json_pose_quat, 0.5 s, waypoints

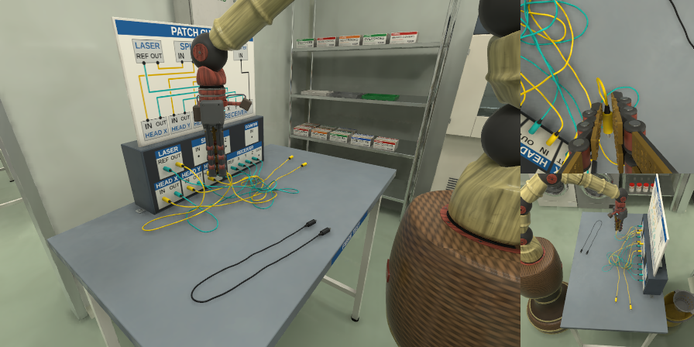R 653 59 153, 1 2 -100, -46 89 1, 11. Base. Camera 295 604 418, 36 -84 -40, -92 -39 -2
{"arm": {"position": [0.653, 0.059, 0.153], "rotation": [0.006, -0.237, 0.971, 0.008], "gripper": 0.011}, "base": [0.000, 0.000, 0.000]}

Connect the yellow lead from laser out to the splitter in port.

{"arm": {"position": [0.736, -0.032, 0.146], "rotation": [0.001, 0.115, 0.993, 0.000], "gripper": 0.000}}
